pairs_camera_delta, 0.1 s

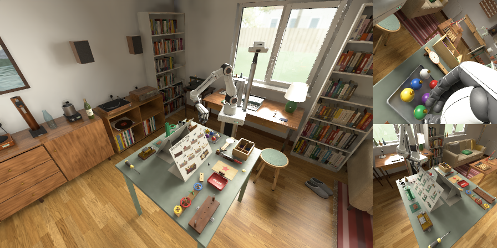R 168 -31 1677, -13 91 40, 82 32 -47, 12, tips 21 50 176, 33 83 178, 9 83 178, -14 57 94, -30 55 84. Base. Camera 1064, -1 -83 -56

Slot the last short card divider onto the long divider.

position x=-44 y=-3 z=+14 rotation rx=-0.2 ry=+5.4 rz=+0.9 thumb thumb_x=+0 thumb_y=+0 thumb_z=+0 index index_x=+0 index_y=+0 index_z=+0 ring ring_x=+0 ring_y=+0 ring_z=-1 little little_x=+0 little_y=+0 little_z=-1 | base forward=+0 left=+0 turn_left=+0.0
